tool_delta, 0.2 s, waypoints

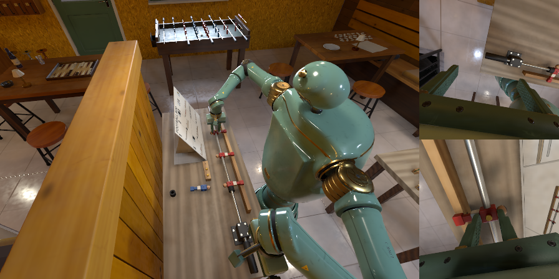R 30 847 859, 0 100 0, -99 0 -17, 32. L 129 592 117, 0 100 0, -17 0 99, 110. Base. Camera 926, -1 74 68, 100 1 0

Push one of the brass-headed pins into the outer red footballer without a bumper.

R503501484500500500500 B500500500
